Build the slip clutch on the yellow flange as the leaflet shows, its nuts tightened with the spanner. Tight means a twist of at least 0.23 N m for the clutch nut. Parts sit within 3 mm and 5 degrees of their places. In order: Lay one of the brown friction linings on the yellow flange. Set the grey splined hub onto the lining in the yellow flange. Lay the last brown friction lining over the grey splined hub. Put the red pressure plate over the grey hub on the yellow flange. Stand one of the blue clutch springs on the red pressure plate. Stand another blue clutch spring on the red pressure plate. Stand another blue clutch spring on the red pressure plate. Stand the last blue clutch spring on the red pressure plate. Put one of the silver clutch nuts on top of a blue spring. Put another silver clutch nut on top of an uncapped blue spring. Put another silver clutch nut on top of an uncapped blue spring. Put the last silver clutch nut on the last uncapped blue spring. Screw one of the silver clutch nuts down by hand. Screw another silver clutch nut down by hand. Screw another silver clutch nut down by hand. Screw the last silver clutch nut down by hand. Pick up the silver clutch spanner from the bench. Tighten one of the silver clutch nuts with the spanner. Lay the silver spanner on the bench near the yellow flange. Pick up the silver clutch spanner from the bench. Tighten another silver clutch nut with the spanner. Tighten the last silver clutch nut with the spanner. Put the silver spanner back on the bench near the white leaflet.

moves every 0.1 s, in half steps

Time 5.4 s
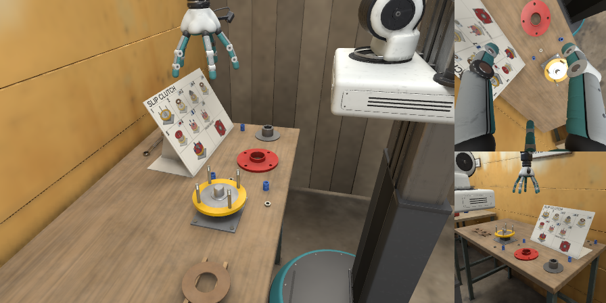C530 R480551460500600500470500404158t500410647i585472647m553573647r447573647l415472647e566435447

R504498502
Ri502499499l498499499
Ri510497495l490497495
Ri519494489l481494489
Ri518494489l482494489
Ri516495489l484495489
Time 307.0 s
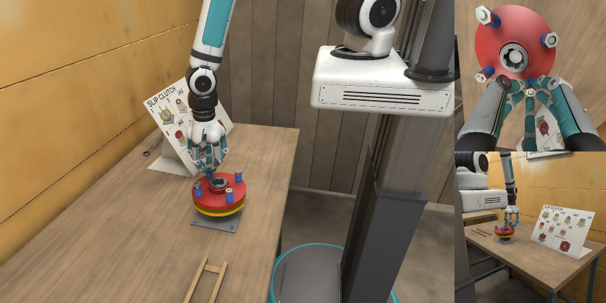C530 R481614429500600500432500573024t500480647i520493647m511516646r488516647l481494647e522459439

R502498501500396500500
R502498501500396500500
R504498502500396500500
R504498502500398500500
R502498501500398500500
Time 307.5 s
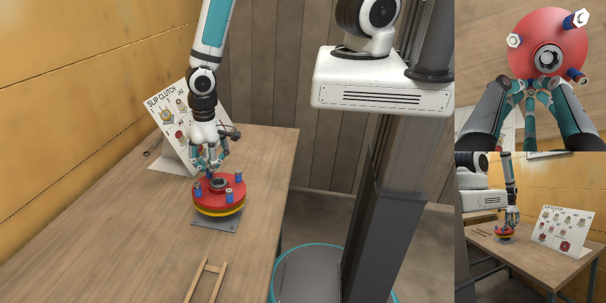C530 R481614429500600500401500484024t500480647i520493647m511516646r488516647l481494647e522459439

R502498501500396500500
R502498501500396500500
R504498502500396500500
R504498502500396500500
R502498501500398500500
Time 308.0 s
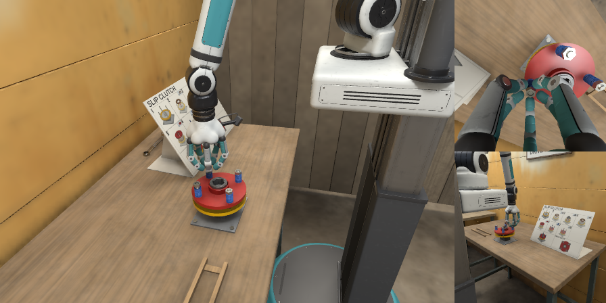C530 R481614429500600500458500409024t500480647i520493647m511516646r488516647l481494647e522459439

R502498501500398500500
R504498502500396500500
R504498502500396500500
R502498501500396500500
R502498501498396499500
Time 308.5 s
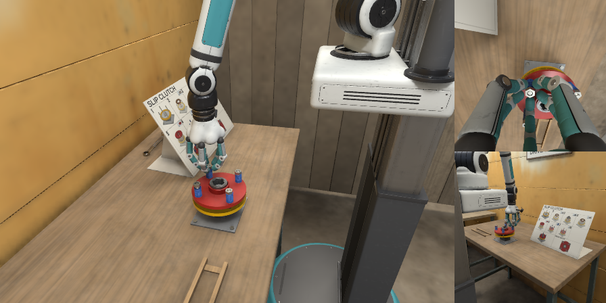C530 R481614429500600501551500414024t500480647i520493647m511516646r488516647l481494647e522459439

R504498502498398499500
R504498502500398500500
R502498501499396502500
R502498501499406502500
R504498502500444500500
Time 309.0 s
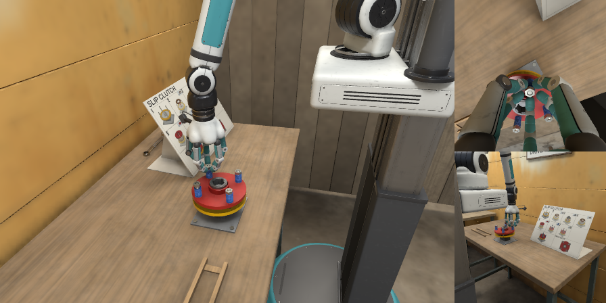C530 R481614429500600500600500492024t500480647i520493647m511516646r488516647l481494647e522459439

hold
hold
Ri499501500r501499500
Rt500504500i496502500m498497500r503496500l504501500
Rt500505500i495502500m498496500r504495500l505502500
Rt500505500i494502499m498496500r504495499
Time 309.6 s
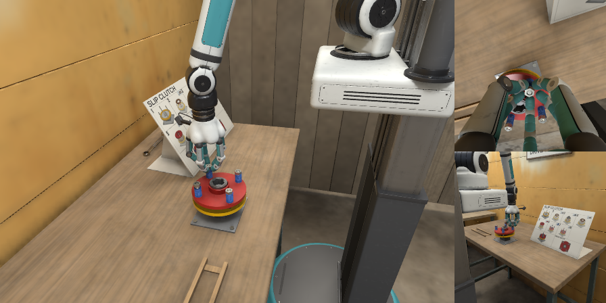C530 R481614429500600500600500500019t500483647i517495647m510515647r490514647l483494647e522459439

Rt500505500i494502499m497496500r504495499l501500499
Rt500500499i494502500m497496500r501499499
Ri499500500m497496500
Rt500504498i497501498m498498498r503495497l505502498
Ri496501497m498498498r504494497l507503498
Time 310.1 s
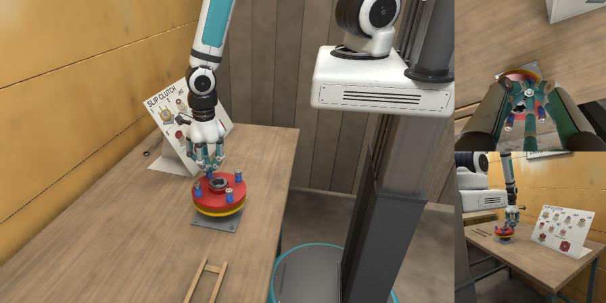C530 R481614429500600500600500499015t500483646i514495647m508511647r491513647l483494647e522459439

R502498501500526500500t500505499
R502498501500568500500l506502498
R502498501500596500500r502494497
R502500501500602500500m497497497r502493497
R504500502500604500500
